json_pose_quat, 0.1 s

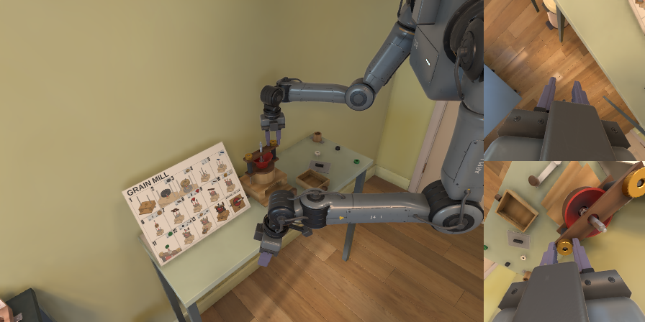R 497 -263 211, 0 0 -100, 95 30 0, 33. L 434 270 167, 26 2 -97, 6 -100 0, 34. Base. Camera 300 790 908, 25 -77 -59, -96 -25 -9
{"right": {"position": [0.497, -0.263, 0.211], "rotation": [0.001, 0.590, 0.807, -0.001], "gripper": 0.033}, "left": {"position": [0.434, 0.270, 0.167], "rotation": [0.004, -0.991, -0.031, -0.130], "gripper": 0.034}, "base": [0.000, 0.000, 0.000]}

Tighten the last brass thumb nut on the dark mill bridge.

{"right": {"position": [0.499, -0.263, 0.211], "rotation": [0.000, 0.571, 0.821, -0.002], "gripper": 0.019}, "left": {"position": [0.435, 0.270, 0.167]}}
